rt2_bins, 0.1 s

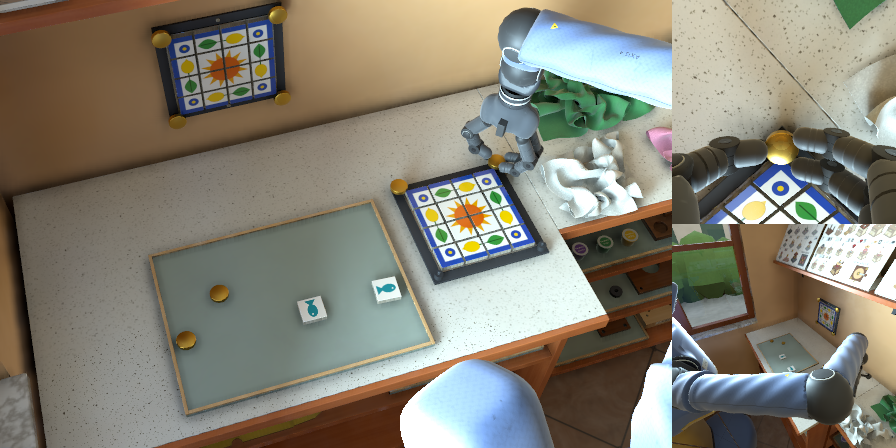R 843 -438 26, 0 0 -100, -73 -68 0, 22, tips 0 -27 160, 15 17 161, -15 18 161. Base. Camera -117 233 1358, 55 -19 -81, -31 -95 1

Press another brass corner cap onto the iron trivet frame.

0 127 128 130 128 128 128 221 128 125 129 128 130 129 128 130 129 128 128 128
